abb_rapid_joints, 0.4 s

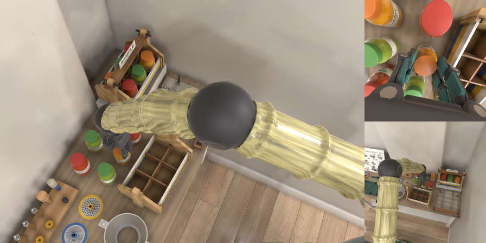R joints 117 -14 -7 82 21 -36 83, 849 -136 884, 0 -1 -100, -100 2 0, 45. Torso joints 741. Camera 497 171 2003, 17 -40 -90, -89 -46 4
MoveAbsJ [116.6,-13.7,-7.1,82.1,20.8,-36.1,83.3], vmax, fine, tool0;
g_MoveTo 45.0;
Set_torso [740.5];

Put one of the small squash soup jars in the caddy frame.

MoveAbsJ [119.9,-13.7,-6.8,84.1,20.8,-37.3,83.0], vmax, fine, tool0;
g_MoveTo 35.1;
